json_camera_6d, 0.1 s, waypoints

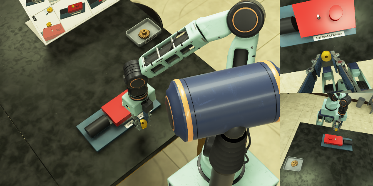R 9 101 1394, 8 56 83, 72 -60 34, 30. Base. Camera 1295, -9 -56 -83
{"arm": {"position": [0.009, 0.101, 1.394], "rotation": [-0.686, -0.573, 0.448, 0.723, -0.603, 0.337], "gripper": 0.030}, "base": [0.000, 0.000, 0.000]}

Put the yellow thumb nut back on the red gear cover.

{"arm": {"position": [0.000, 0.080, 1.379], "rotation": [-0.745, -0.513, 0.427, 0.662, -0.650, 0.374], "gripper": 0.000}, "base": [0.000, 0.000, 0.000]}
